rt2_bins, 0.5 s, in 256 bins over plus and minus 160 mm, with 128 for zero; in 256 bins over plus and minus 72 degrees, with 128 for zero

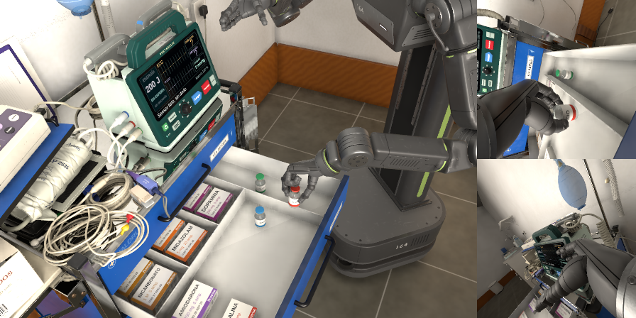R 461 -27 412, 37 89 -25, 93 -37 4, 81, tips 13 -10 103, 18 89 104, 3 90 105, -11 90 102, -24 88 86. L 444 278 100, 44 24 -87, -48 88 0, 22, tips 13 -20 105, 21 -56 105, 6 -54 106, -8 -35 50, -18 -34 45. Camera 714 892 866, -16 -70 -69, -96 28 -7

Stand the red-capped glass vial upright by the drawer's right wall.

0 128 128 128 128 128 128 0 128 128 128 128 128 128 128 128 128 128 128 128 128 128 128 102 115 117 127 129 125 230 128 128 128 128 128 128 128 128 128 128 128 128 128 128 128
